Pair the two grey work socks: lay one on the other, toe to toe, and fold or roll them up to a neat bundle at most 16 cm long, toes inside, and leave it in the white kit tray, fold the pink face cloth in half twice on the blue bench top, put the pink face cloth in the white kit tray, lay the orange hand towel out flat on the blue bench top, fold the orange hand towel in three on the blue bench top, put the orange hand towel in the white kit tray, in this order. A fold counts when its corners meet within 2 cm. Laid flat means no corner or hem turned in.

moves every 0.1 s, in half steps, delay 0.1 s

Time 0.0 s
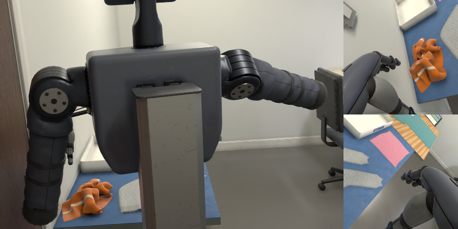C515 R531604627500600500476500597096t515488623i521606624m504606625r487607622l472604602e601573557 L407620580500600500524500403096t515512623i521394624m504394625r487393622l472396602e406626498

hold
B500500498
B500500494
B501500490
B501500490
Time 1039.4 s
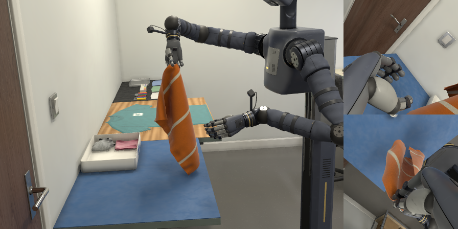C515 R497565691509536407487593535000t514540626i522551626m504550627r488547622l473549609e535542794 L532622654413520545545500589040t515481624i521426625m504425626r488425622l473423609e647622606

L456496493500528500500
L447496492500532500500
R500500500 L443494490500534500500
L445492491500536500500
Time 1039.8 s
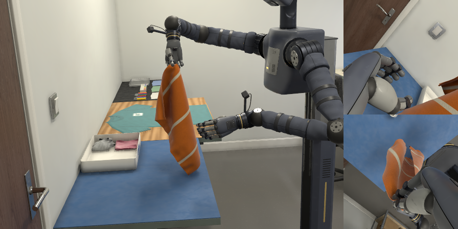C515 R497565690509536407487593535000t514540626i522551626m504550627r488547622l473549609e535542794 L522621653424520562563500578040t515481624i521426625m504425626r488425622l473423609e637614595

L454492492500530500500
L466494494498520499500e457460466
L483498497499512497500e472470477
Le490486489
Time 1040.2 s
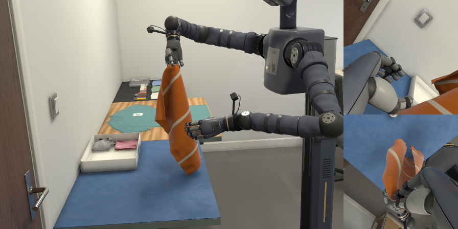C515 R497566691509536407487593535000t514540626i522551626m504550627r488547622l473549609e535542794 L513620652437521575577500564040t515481624i521426625m504425626r488425622l473423609e628606588

L500500500500500500500
hold
hold
hold
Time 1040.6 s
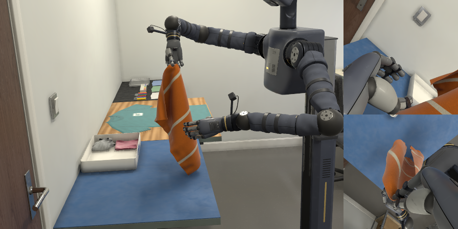C515 R497565691509536407487593535000t514540626i522551626m504550627r488547622l473549609e535542794 L513620652438521576577500563040t515481624i521426625m504425626r488425622l473423609e628606588

hold
hold
hold
hold
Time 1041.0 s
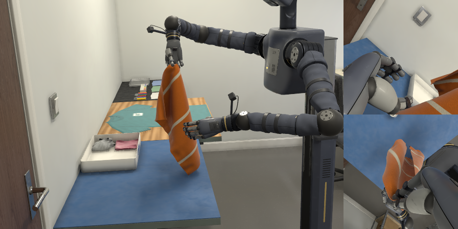C515 R497565691509536407487593535000t514540626i522551626m504550627r488547622l473549609e535542794 L513620652438521576577500563040t515481624i521426625m504425626r488425622l473423609e628606588

hold
hold
hold
hold
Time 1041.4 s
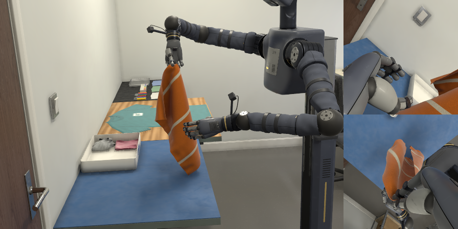C515 R497565691509536407487593535000t514540626i522551626m504550627r488547622l473549609e535542794 L513620652438521576577500563040t515481624i521426625m504425626r488425622l473423609e628606588

hold
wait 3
L483496509505502503500e483506506
L466492519508506507500e465514512
L454488527511508509500e455518518
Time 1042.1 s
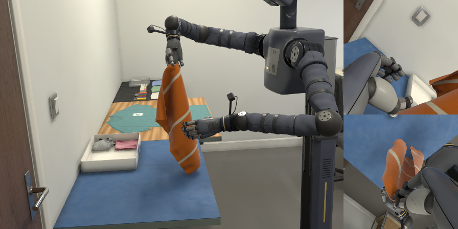C515 R497565691509536407487593535000t514540626i522551626m504550627r488547622l473549609e535542794 L509619654439517578579500562040t515481624i521426625m504425626r488425622l473423609e624608589

L449488528513508510500e455524525
L451488529511506509500
L456490528509506508500
L468494523506504506500
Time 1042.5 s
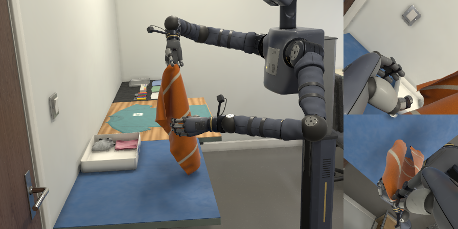C515 R497565691509536407487593535000t514540626i522551626m504550627r488547622l473549609e535542794 L499616661443506582582500557040t515481624i521426625m504425626r488425622l473423609e615614596

L479496520503500502500
L482498522
L482500522
L484500523500500500500
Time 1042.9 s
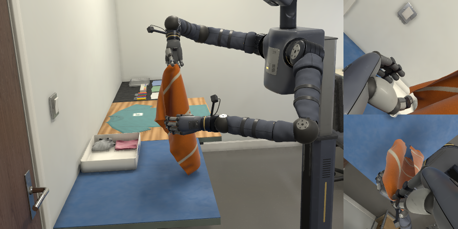C515 R497565691509536407487593535000t514540626i522551626m504550627r488547622l473549609e535542794 L494616666443504582582500557040t515481624i521426625m504425626r488425622l473423609e609616600

L484500523
L484500523
L484500523
L484500523
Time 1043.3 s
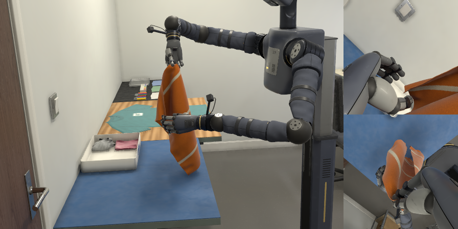C515 R497565691509536407487593535000t514540626i522551626m504550627r488547622l473549609e535542794 L490616671443504582582500557040t515481624i521426625m504425626r488425622l473423609e604617603

L484500523
L484500523
L487498522
L492500514
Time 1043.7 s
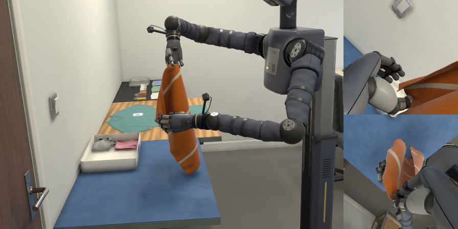C515 R497565691509536407487593535000t514540626i522551626m504550627r488547622l473549609e535542794 L487616676443504582582500557040t515481624i521426625m504425626r488425622l473423609e600618606

hold
hold
hold
hold
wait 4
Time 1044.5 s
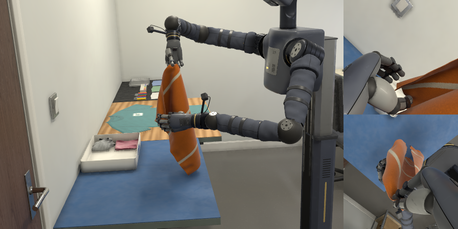C515 R497565691509536407487593535000t514540626i522551626m504550627r488547622l473549609e535542794 L487616677443504582582500557040t515481624i521426625m504425626r488425622l473423609e599618607

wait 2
Lt500495500i500504500m500505500r500505500l500504500
Li500505500m500506500r500506500l500505500
Lt500495500l500505500
Lt500496500i500505500m500506500r500506500l500505500
Lt500496500i500505500m500506500r500506500l500505500
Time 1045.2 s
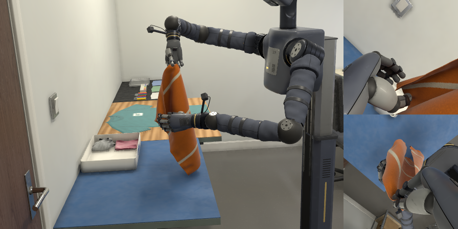C515 R497565691509536407487593535000t514540626i522551626m504550627r488547622l473549609e535542794 L487616677443504582582500557029t515475624i521431625m504432626r488431622l473429609e599618607

Lt500496500m500506500r500506500l500505500
Lt499496500i500505500m500506500r500506500l500505500
Lt499496500i500505500m500506500r500506500l500505500
Lt500496500i500505500m500506500r500506500l500505500
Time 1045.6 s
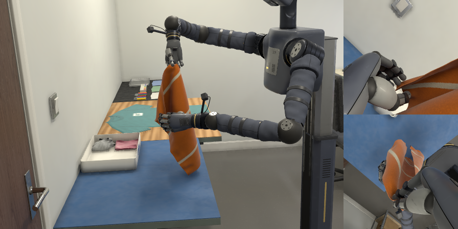C515 R497565691509536407487593535000t514540626i522551626m504550627r488547622l473549609e535542794 L487616677443504582582500557017t515471624i521437625m504439626r488439622l473435609e599618607

Lt500496500i500505500m500506499r500506500l500505500
Lt500495500i500505500m500506499r500506500l500505500
Lt500495500i500505500m500506500r500506500l500505500
Lt500495500i500505500r500506499l500505500
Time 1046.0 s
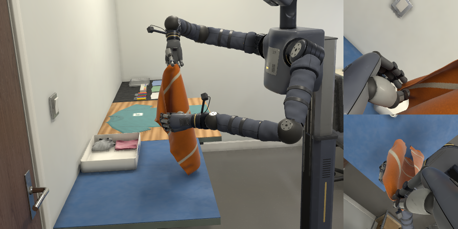C515 R497565691509536407487593535000t514540626i522551626m504550627r488547622l473549609e535542794 L487616677443504582582500557005t515465624i521443625m504447625r488446622l472442609e599618607

Lt500495500i500505500m500505500r500506499l500505500
Lt500495500i500505500m500505500r500505500l500505500
Lt500495500i500506500l500505500
Lt500494500i500506499l500505500
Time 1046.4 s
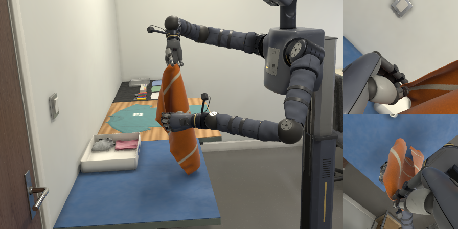C515 R497565691509536407487593535000t514540626i522551626m504550627r488547622l473549609e535542794 L487616677443504582582500557000t515462625i521447626m504451626r488452622l472447609e599618607

Lt500492499i500506498
Lt500493498m500503499
Lt501486495i499509497m500505497
Lt502480492i498512495m501507496
Lt502478491i498513495
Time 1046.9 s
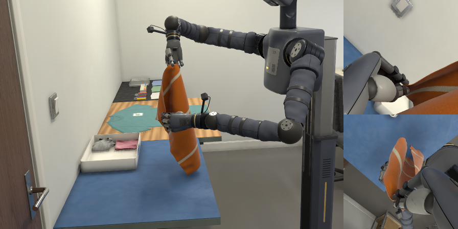C515 R497565691509536407487593535000t514540626i522551626m504550627r488547622l473549609e535542794 L487616677443504582582500557000t515461625i521449626m504452626r488453622l472451609e599618607

hold
Lt502479492
hold
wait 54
R500498500508496502500 L504494489497508498500
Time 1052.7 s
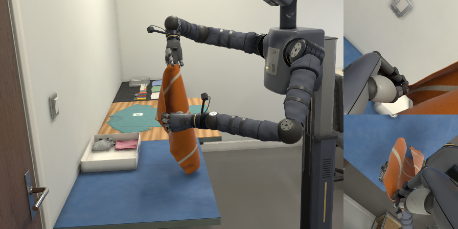C515 R497565691509536407487593535000t514540626i522551626m504550627r488547622l473549609e535542794 L487616677443504582582500557000t515460625i520449626m505452626r488453622l472451609e599618607

R499496497516492505500 L507488476492518498500e490446446
R499492495522488506500 L511482462490526497500e487418427
R499492495528484507500 L514478453487530495500e491404425
R499490495532482509500 L514474448485532494500e494402434
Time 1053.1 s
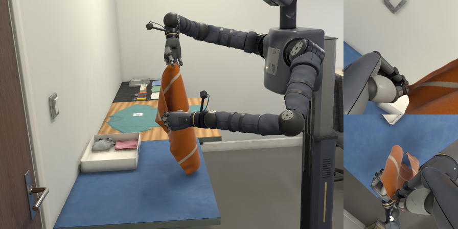C515 R497565691515551415479585548000t514540626i522551626m504550627r488547622l473549609e535537786 L489613670459511590591501541000t515460625i520449626m505452626r488453622l472451609e597602593

R500490496532482509500 L515472451482532494500
R499490497531484511500 L513468454479532497500
R499492497531484511500t502515495 L509464457478530499500
R500492496531482514500t501514496 L505464459477528500500
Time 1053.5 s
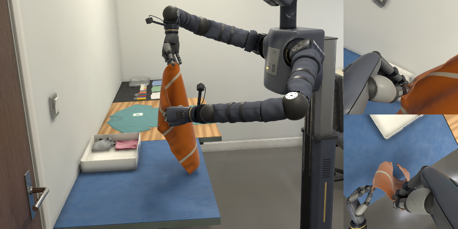C515 R497563690520571432465570563000t514540626i522551626m504550627r488547622l473549609e535530775 L493606660481526595598503519000t515460625i520449626m505452626r488453622l472451609e597586584

R500494496531482514500 L504462461475526504500
R500492496530482515500 L505460464474524505500
R502494497528482516500e512470460 L504458465474522505500
R502494497527480518500 L504456470474518505500
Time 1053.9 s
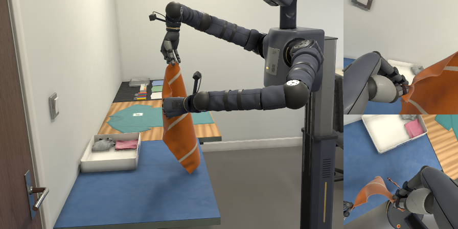C515 R497563690519586453449549570000t514540626i522551626m504550627r488547622l473549609e537524765 L494599651497544590600508500000t515460625i520449626m505452626r488453622l472451609e595577582

R501494498524478519500 L505456473474516505500
R501496498523478520500 L504456477474512508500
R501496498519478523500 L502456480475508511500
R501496498516476523500 L504456481475506511500
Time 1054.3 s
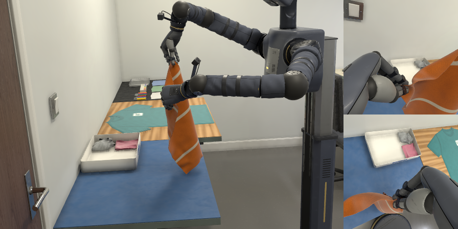C515 R496562690511595472431528567000t514540626i522551626m504550627r488547622l473549609e539520761 L495590645502560580599513488000t515460625i520449626m505452626r488453622l472451609e595569581

R503496499516474523500 L505456484475504511500
R503498499515474522500 L504458489475502511500
R502500501510474522500 L504460489478500510500
R502498501507472523500 L503460490478496510500
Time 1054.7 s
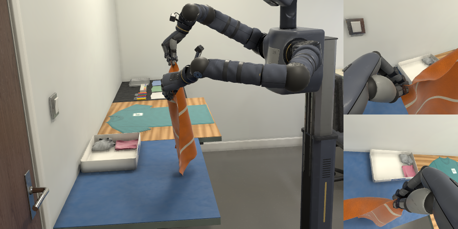C515 R496562690499599483416508553000t514540626i522551626m504550627r488547622l473549609e540517763 L496581641497574567597518484000t515460625i520449626m505452626r488453622l472451609e595563579

R501498503507470523500e508486526 L503462490478496510500
R502500504504470521500 L504464493478494510500
R502500504501470519500 L504468493478494510500
R502502504499468518500 L503470495481492509500
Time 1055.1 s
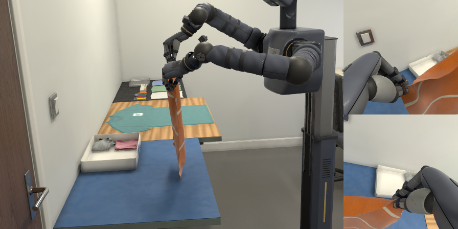C515 R496562691486598485406492533000t514540626i522550626m504550627r488547622l473549609e541515770 L497574639488584553596523485000t515460625i520449626m505452626r488453622l472451609e597557579

R500502504499466518500 L503472495482490508500
R500502504497468517500 L505474496482490508500
R502502504495468516500 L504474498483490509500
R502502504495466516500e503512550 L504474498483490509500
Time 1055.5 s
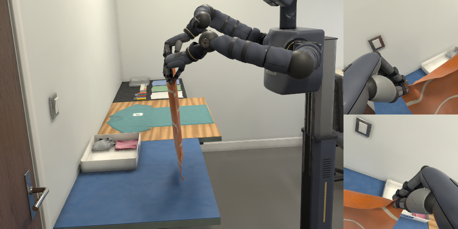C515 R496562691478595479403479508000t514540626i522550626m504550627r488547622l473549609e541518780 L497568637479589540596527489000t515460625i520449626m505452626r488453622l472451609e599553578

R500502504495468516500 L504474498482490508500
R500502504496474514500 L502480497485492505500
R501502503497480510500 L501486498491494504500
L500492500
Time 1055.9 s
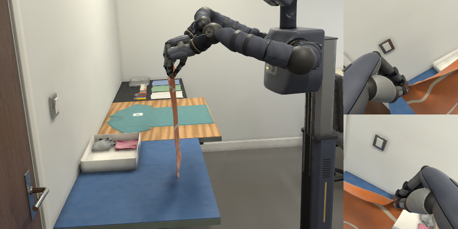C515 R496563692473592471405469489000t514540626i522550626m504550627r488547622l473549609e542521789 L497564636473592529595531492000t515460625i520449626m505452626r488453622l472451609e599551578

L501496498497498501500
R500500500500500500500
hold
hold
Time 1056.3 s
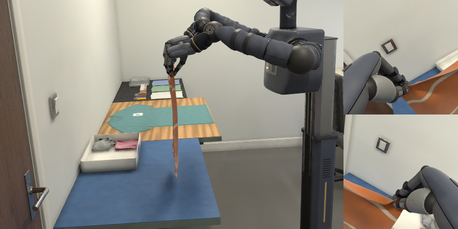C515 R496563692473592471406469488000t514540626i522550626m504550627r488547622l473549609e542521790 L497563636472592528595531492000t515460625i520449626m505452626r488453622l472451609e598550578

hold
L499502502
R499498502 L501502503
hold
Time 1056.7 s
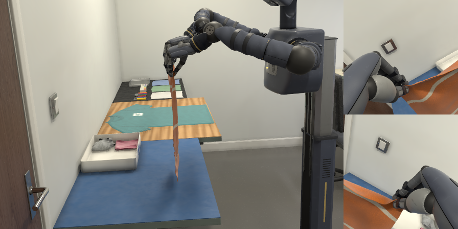C515 R496563692473592471406469488000t514540626i522550626m504550627r488547622l473549609e542521790 L497563636472592528595531492000t515460625i520449626m505452626r488453622l472451609e598550579

hold
R502500501
hold
hold
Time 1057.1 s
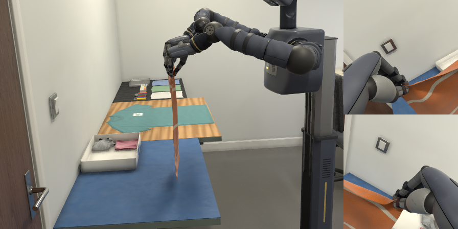C515 R496562692473592470406469488000t514540626i522550626m504550627r488547622l473549609e542521790 L497563636472592528595531492000t515460625i520449626m505452626r488453622l472451609e598550579

hold
hold
hold
hold
hold
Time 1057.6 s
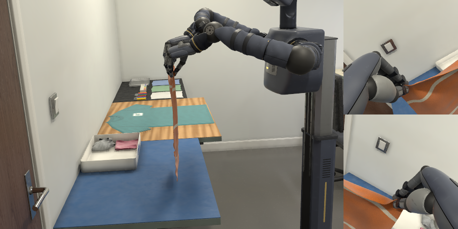C515 R496563692473592471406469488000t514540626i522550626m504550627r488547622l473549609e542521790 L497563636472592528595531492000t515460625i520449626m505452626r488453622l472451609e598550579

hold
hold
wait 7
B502500500
B511500500
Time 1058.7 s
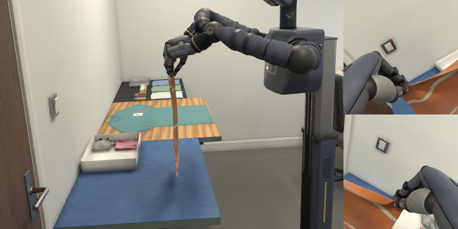C515 R496562692473592471406469488000t514540626i522550626m504550627r488547622l473549609e541521790 L497563636472592528595531492000t515460625i520449626m505452626r488453622l472451609e598550578

B526500500
B540500498
B548500498
L484508500501502498500 B550500498
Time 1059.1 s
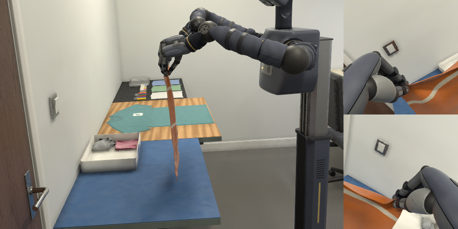C515 R484562690473592470406468488000t514540626i522550626m504550627r488547622l473549609e526521788 L486563634472592528595532493000t515460625i520449626m505452626r488453622l472451609e583550576

B546500498
B536500498
B521500499
hold
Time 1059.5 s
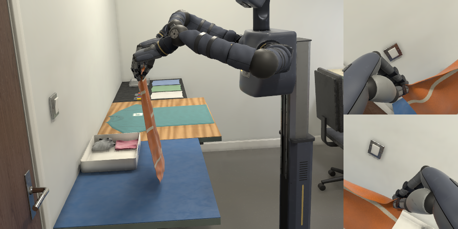C515 R463563688474592471405470489000t514540626i522550626m504550627r488547622l473549609e511521786 L464564632473592529595530491000t515460625i520449626m505452626r488453622l472451609e567550574

L515492502
hold
hold
hold
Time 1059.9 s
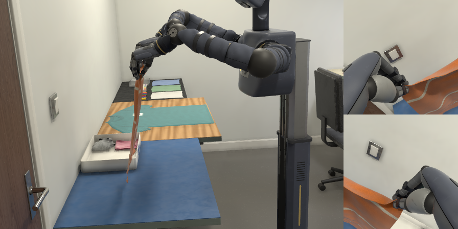C515 R465562688473592471406469489000t514540626i522550626m504550627r488547622l473549609e511521786 L467563632472592528595531491000t515460625i520449626m505452626r488453622l472451609e567550574

hold
hold
hold
hold
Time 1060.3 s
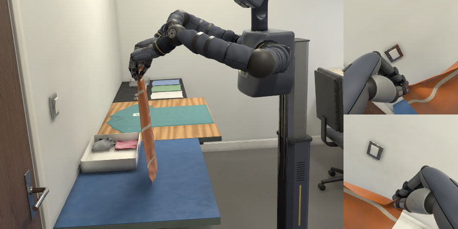C515 R464563688473592471406469489000t514540626i522550626m504550627r488547622l473549609e511521786 L465563632473592529595531491000t515460625i520449626m505452626r488453622l472451609e567550574

R478500499497500501500 L478500494502500501500
R447504495493500500500 L448502486503498502500
R426508492490498501500 L426506480503498502500
R417508491489498503500e486526492 L417506479505498503500
